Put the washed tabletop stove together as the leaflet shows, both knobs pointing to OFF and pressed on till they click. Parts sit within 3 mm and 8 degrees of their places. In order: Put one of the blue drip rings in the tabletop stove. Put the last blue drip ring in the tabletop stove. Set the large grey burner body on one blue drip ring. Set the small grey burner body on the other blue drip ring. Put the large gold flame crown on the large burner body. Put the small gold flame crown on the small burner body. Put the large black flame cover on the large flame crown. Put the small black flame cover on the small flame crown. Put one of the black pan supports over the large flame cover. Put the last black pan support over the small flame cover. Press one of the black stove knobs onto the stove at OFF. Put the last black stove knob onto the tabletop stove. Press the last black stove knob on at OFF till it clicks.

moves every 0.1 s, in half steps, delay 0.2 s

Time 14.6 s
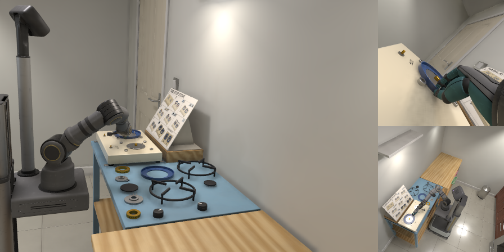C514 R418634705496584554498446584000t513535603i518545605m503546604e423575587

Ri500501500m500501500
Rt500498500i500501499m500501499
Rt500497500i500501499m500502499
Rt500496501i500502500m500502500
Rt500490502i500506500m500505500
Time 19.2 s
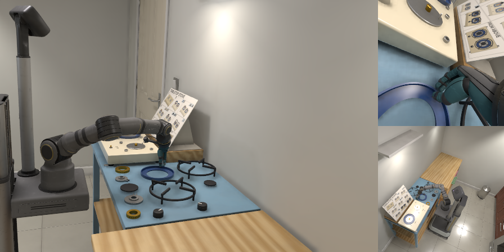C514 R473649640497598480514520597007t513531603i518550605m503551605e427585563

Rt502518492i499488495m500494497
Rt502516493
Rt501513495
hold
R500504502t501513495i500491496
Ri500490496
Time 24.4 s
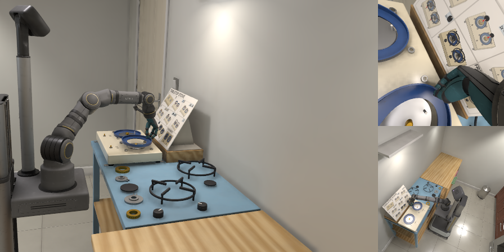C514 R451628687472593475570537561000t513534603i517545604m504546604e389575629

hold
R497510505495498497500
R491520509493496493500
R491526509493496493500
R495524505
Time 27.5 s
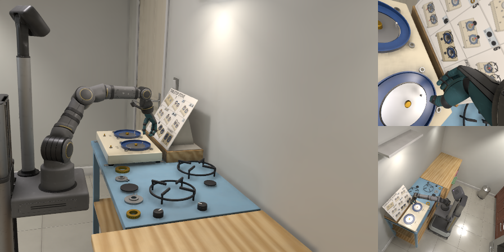C514 R451620676479594474570533564028t513519605i517561606m503560605e382566622

R504516368505496495500t500495500i500504500m500504500
R504516368507496495500
R506516370507496495500t500495500i500505500m500505500
R515518376507494495500m500503500
R533518386507494495500t500495500i500505500m500505500
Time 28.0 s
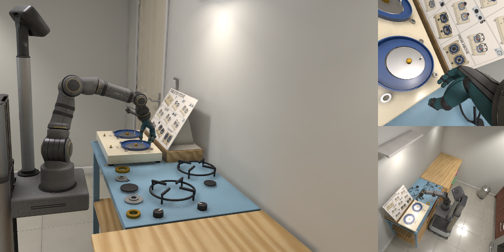C514 R451623648484597479569526567040t513513605i518566606m503566605e377553600

R552518391507494493500m500503500
R568516390509496493500t500494500i500505500m500506500e515500494
R573516384509496493500t500496500m500504500e520504513
R571516372509496493500t500494500i500506500m500506500e527508518
R561516359509494493500e531508507
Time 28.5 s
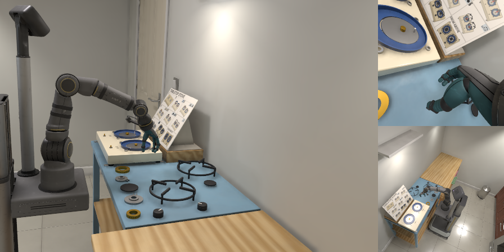C514 R462627624489598485567518572054t513506605i518573606m503573605e380551590

R547516347509494493500t500494500i500505500m500505500e536508498
R528514340509494493500t500495500i500504500m500505500e535504489
R507514335509496495500t500495500i500505500m500505500e530504481
R483516339509496495500t500495500i500505500m500505500e520500473
R459516349509496495500t500495500i500505500m500505500e506498463
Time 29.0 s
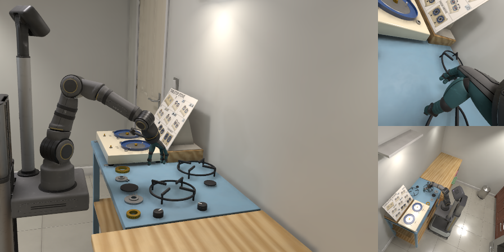C514 R470630593494600492565510575069t512498605i518580606m503580605e387552590

R437516364507496495500t500495499i500504499m500505500e489492457
R421516381507496495500t500496499i500503499m500504500
R424520390507496495500i500503499m500504500
R443530391506496497500i500504499m500502500
R467540406506496497500
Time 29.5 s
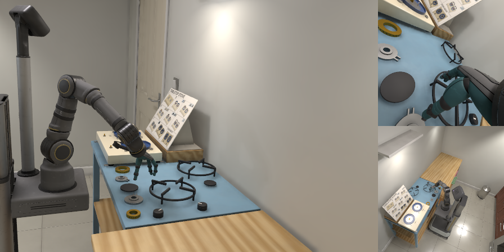C514 R458634565499600499564502577080t512491604i518585606m503587605e385551581

R487550431
R496546462
R500530484
R501512494500500500500
hold
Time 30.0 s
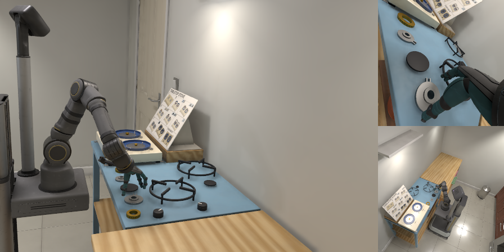C514 R453642551501600501562498578080t512491604i518588605m503588605e399556582

R500500500
hold
R500502502
R503516504
R505530505500498500500
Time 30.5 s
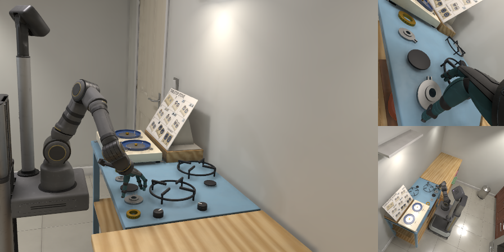C514 R453643551501600501562498578080t512491604i518588605m503588605e400556582

R505538505
R503538504t500501501i500498501m500498500
R500526502
R500516500
hold
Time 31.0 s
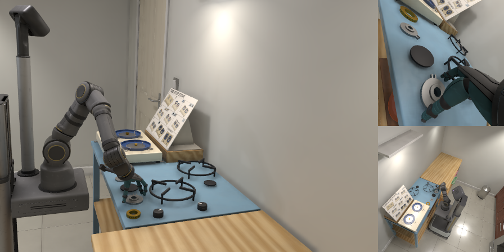C514 R454649552501600501562498579080t512491604i518587605m503587605e404558582

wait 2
Rt500502501i500498500m500497500
Rt500504501i500496500m500495500
Ri500496500
Rt500505500i500495500m500495500
Rt500505500i500495500m500495500
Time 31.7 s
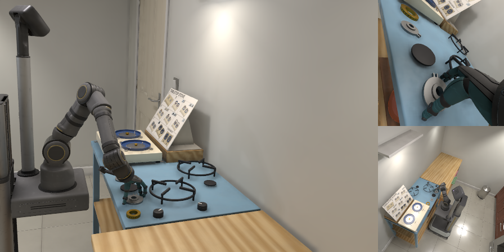C514 R454650552501600502562498579077t512494605i518583605m503585605e404558582

Rt500505500i500496500m500494500
Rt500506500i500496500m500494500
Rt500506500i500501500m500494500
Rt500501500i500501500m500494500
hold
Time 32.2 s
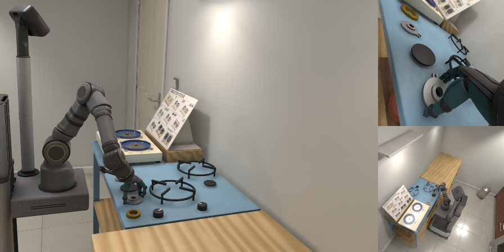C514 R454650552501600501562498579067t512498604i518578605m503578605e404558582

Rt501508501i500496500m500498500
Rt501515501i500492500m500497500
Rt501520500i500489500m500495500
hold
Rt501520500m500494500
Rt501519500
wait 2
R501484504e491496505
R502464510e473486506
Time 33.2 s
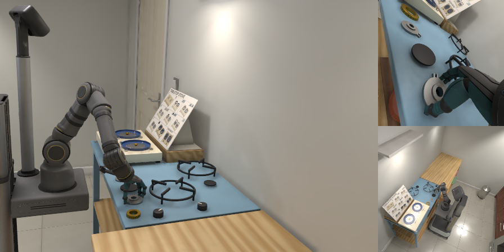C514 R453650552501600501562499579064t512500604i518577605m503577605e404558582

R503436532500504500500e432468506
R510420553500510500500e398456497
R545426568502522500500
R586442574502532500500
R616462581502536500500
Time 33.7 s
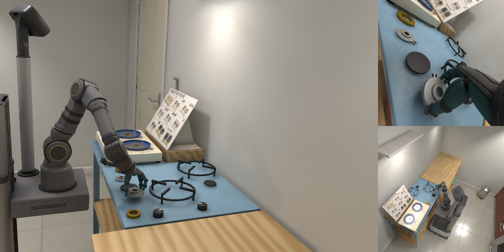C514 R455639558501600501564499577064t513500604i518577605m503577605e391552583

R621474593500536500500
R610484609500534498500e523516557
R592488625500534498500
R570492641500532498500
R547492651500530498500
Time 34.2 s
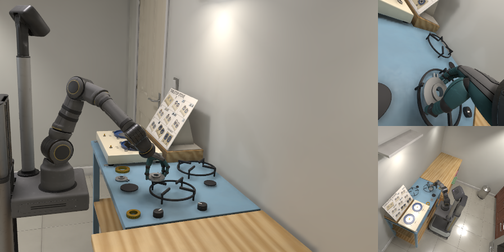C514 R477632576500600501581499558064t513500604i518577605m503577605e394554592

R526492654502530498500e469510559
R506492657502530498500e460512567
R486492656502530498500e447518575
R469492654500530498500e436524583
R448492648500530498500e419536589
